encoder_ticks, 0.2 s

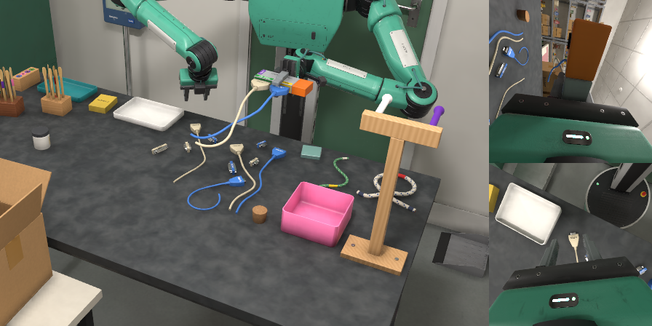R joints 98 40 -111 102 -71 99 -145, 489 -239 129, -45 -22 -87, -43 90 -1, 49. L joints 54 30 -80 129 -29 -81 -13, 566 27 234, 98 -21 0, 0 -1 100, 26. Torso joints 618. Camera 2146 280 1003, -82 -17 -54, -23 97 4
3164,2502,788,3211,1244,3170,393,49,2659,2395,1139,3518,1724,1131,1905,26,618

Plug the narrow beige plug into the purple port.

3125,2493,762,3201,1206,3122,388,49,2660,2395,1141,3519,1724,1131,1905,1,616
